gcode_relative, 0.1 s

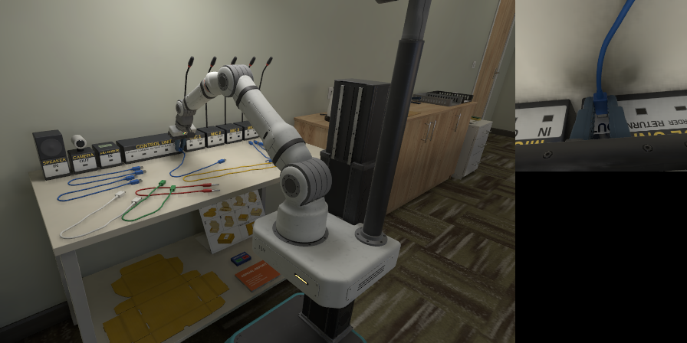R 69 -765 843, -1 -43 -90, 100 -1 0, 15. Base. Camera 662 507 1301, -60 -70 -38, -77 63 3

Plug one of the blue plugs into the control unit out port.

G91 G1 X-0.1 Y-3.1 Z-0.5 A-0.4 B-0.1 C0.0 S0.0
